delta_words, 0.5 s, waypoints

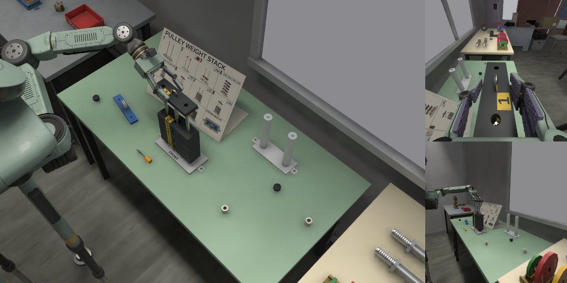R -147 1068 948, 63 43 -65, -72 0 -69, 54. Base. Camera 1418, -1 82 57, 100 1 0

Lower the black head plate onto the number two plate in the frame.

R left 1 down 77 tipaway 0 close 10 B500500500
